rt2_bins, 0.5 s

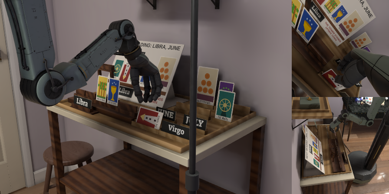R 454 192 934, -6 -28 -96, 83 52 -20, 18, tips 19 38 149, 27 75 150, 5 75 150, -17 76 146. Base. Camera 93 -927 1272, 30 91 -27, 95 -32 -3

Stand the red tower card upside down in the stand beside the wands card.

0 142 110 128 181 166 112 215 128 128 128 128 128 128 128 128 128 128 128 128 128 128 128
